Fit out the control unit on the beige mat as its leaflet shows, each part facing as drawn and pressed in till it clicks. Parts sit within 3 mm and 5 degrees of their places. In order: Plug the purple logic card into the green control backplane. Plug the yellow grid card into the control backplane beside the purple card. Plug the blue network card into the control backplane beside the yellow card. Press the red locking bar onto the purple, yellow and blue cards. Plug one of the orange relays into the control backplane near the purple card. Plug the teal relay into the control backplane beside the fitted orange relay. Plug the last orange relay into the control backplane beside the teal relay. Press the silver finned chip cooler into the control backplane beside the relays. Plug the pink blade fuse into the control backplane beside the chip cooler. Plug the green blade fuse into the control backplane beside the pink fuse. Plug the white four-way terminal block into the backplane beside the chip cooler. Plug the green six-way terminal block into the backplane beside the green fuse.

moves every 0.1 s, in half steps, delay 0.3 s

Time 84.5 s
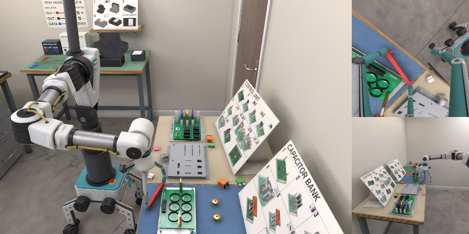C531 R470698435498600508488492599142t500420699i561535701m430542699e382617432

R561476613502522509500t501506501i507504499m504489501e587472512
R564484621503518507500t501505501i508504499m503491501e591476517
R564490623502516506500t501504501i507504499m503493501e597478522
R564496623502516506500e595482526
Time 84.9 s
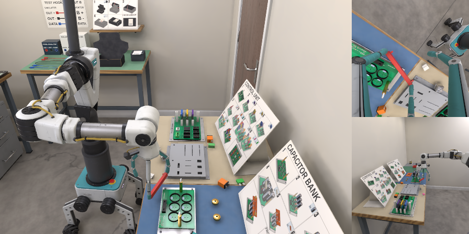C531 R476689446495599509499491600137t500421699i556533702m431542699e393613433

R564498623502516506500t501508501i496498500m511490502e598484532
R565500622504516505500t500513502i490494502m516487503e600484538
R565502622502516506500i490494502m517487503e599488543
R565506622502516506500t500510501i497498500m512487502
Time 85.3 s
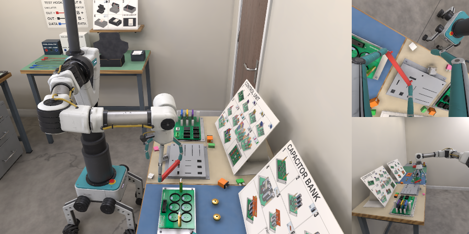C531 R487688467491599511509490599145t500420700i564537700m429541699e410609437

R563512619502518506500t501507501i504503499m507488502
R553518601501520507500t501505501i508505499m504490501
R540520578501522507500t501504501i507504499m503492501
R522516546502516506500t501504501i506503499m503494501
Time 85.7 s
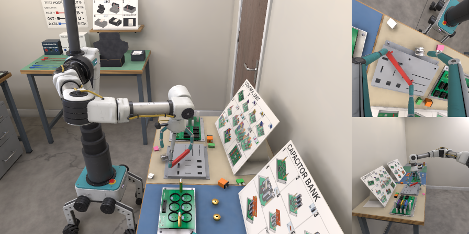C531 R498689485489599512518490598135t500421700i554531702m432543699e424607443

Rt501507501i499500500m508491502
Rt501511502i493496501m513488503
Rt501513502i490494501m515486503
Ri494496501m514487503
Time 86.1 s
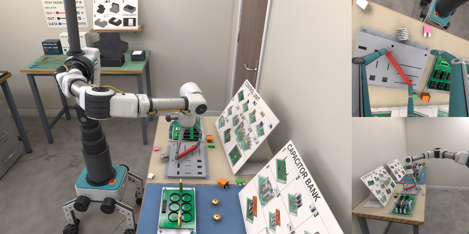C531 R506692500486598514530490595144t500420699i563536701m430542699e436608451

R498498501499500498500t501509501i501501500m509487502
Rt501507501i506504499m505489501
Rt501505501i508504499m504491501
Rt501504501i507504499m503493501
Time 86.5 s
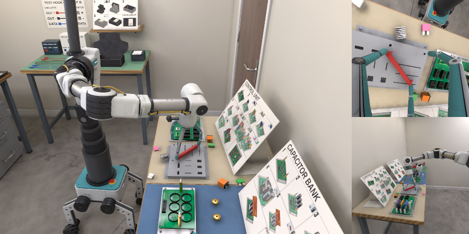C531 R506693500486598516531489595136t500421700i554531702m431543699e437609451

Rt500503500i505503499m504495501
Rt500507501i499499500m509492502
Rt500512502i491495501m515488503
R498500504
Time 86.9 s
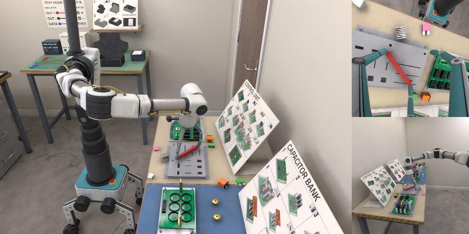C531 R506693500486598515531490595145t500420699i564537700m429542699e436608451

R498506504498500501500t500508501i497499500m510488502
R498508504t500506501i504502500m506489502
R500506503t501504501i507504499m504491501
Rt501504501i507503499m503493501
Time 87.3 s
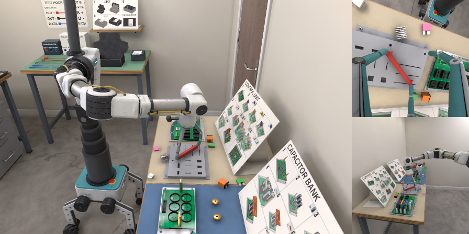C531 R506693500486598515531490595137t500421699i556532701m431543699e436608451

Rt500504501i505503500m503494501
Rt501508502i498499501m508491502
Ri495497501m510490502
Rt500506501i497498500m508493502
